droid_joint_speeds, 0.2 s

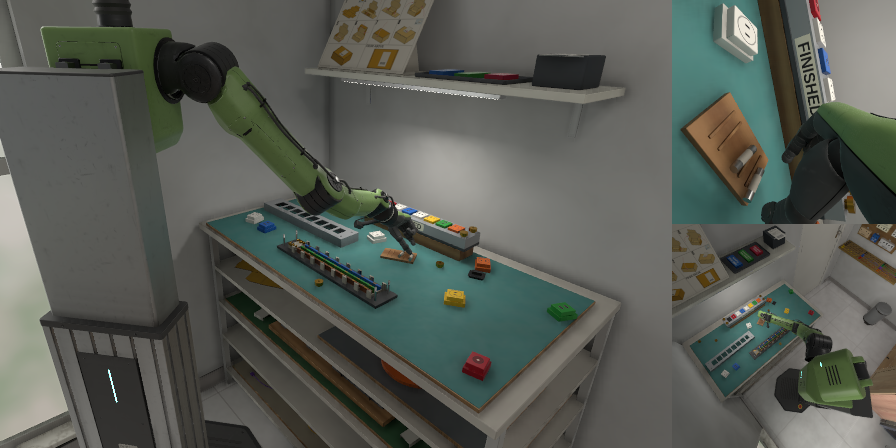R joints 9 38 55 -32 4, 465 -610 883, -10 -57 -82, 98 -18 0, 31, tips 15 15 125, 15 78 126, 6 44 74, -10 40 66. Torso joints 876. Base. Camera -777 -559 1483, 91 14 -40, 16 -99 1

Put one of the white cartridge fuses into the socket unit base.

[0.06, -0.05, -0.24, 0.19, -0.03, 0.68, 0.000, 0.000, 0.000, 0.000, 0.000, 0.000, 0.000, 0.000, 0.000, 0.000, 0.000, 0.000, 0.000, 0.000, 0.000, 0.00]
